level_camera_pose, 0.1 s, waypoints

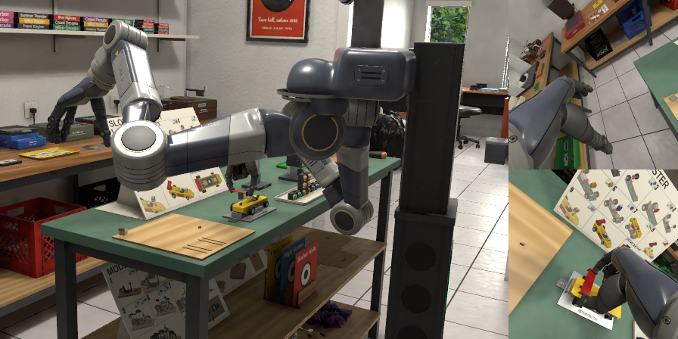R -21 415 1627, -3 100 2, -87 -3 49, 29, tips 15 17 124, 15 77 125, 7 45 63, -10 43 56, -22 42 51. L -354 223 1259, 0 100 0, 94 0 -34, 96, tips 15 12 123, 21 -106 124, 4 -106 125, -13 -107 122, -28 -104 102. Base. Camera 499, 1 21 98, 100 -4 0
R495604657497600502413497549029t500500500i500500500m500500500r500500500l500500500 L412556565500600500594500466096t500500500i500500500m500500500r500500500l500500500 B500500500

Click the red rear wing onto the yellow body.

R495604657497600502413497549013t502521496i503480496l501499501
